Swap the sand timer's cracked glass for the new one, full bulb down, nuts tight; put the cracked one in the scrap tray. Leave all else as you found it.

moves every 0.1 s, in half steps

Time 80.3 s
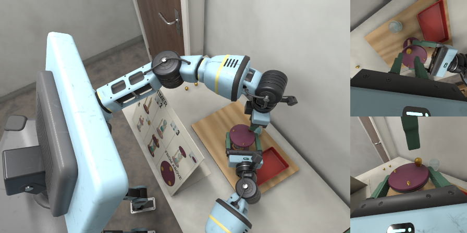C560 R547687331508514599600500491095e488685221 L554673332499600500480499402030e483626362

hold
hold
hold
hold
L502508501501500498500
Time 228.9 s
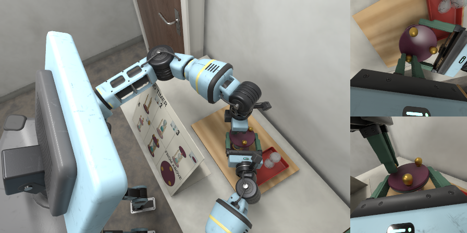C560 R546687331508514599600500492095e488684221 L538683333500600500482500402016e476635378

L500500500499572502500
L498500499500530500500
hold
hold
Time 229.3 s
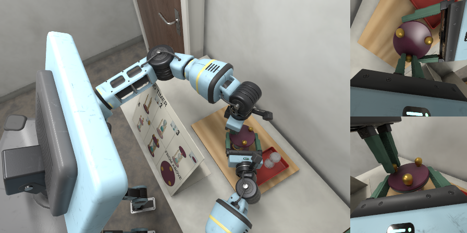C560 R546687331508514599600500492095e488684221 L538683333500600500451500413016e476634378

L500500500500452500510
L500500500500404500500
L500500500500388500500
L500500500500388500500
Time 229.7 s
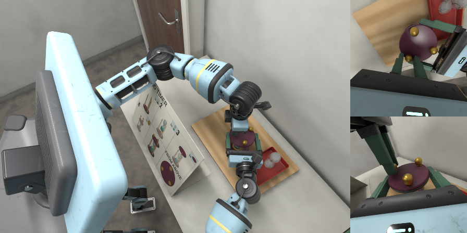C560 R547687331508514599600501491095e488684221 L538683333500600500505500400026e476634378

L500500500500386500500e501490498
L500500500502388501500
L500500500502388501500
L500500500501388498500
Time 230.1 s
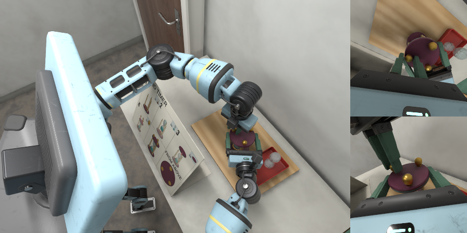C560 R547687331508514599600501491095e488684221 L538683333499600500579501438026e476633377

L500500500501388498500
L500500500500388500500
L500500500500386500500e497490501
L500500500500386500500
